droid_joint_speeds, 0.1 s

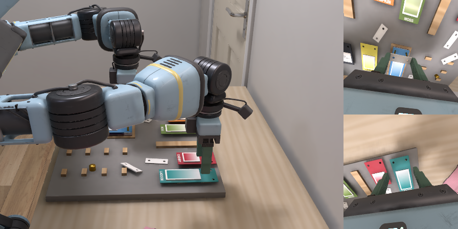R joints 134 21 -98 59 -80 91 -140, 662 -179 868, -1 0 -100, -4 -100 0, 65. L joints 129 22 -82 100 95 -99 76, 495 59 893, 1 0 -100, -4 -100 0, 55. Torso joints 286. Base. Camera 473 -1041 1410, 12 89 -44, 99 -12 3

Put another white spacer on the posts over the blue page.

[-0.08, 0.03, -0.02, 0.06, -0.05, -0.09, 0.02, 0.41, -0.05, 0.01, -0.03, 0.02, -0.06, 0.04, 0.00, 0.59, 0.000, 0.000, 0.000, 0.00]
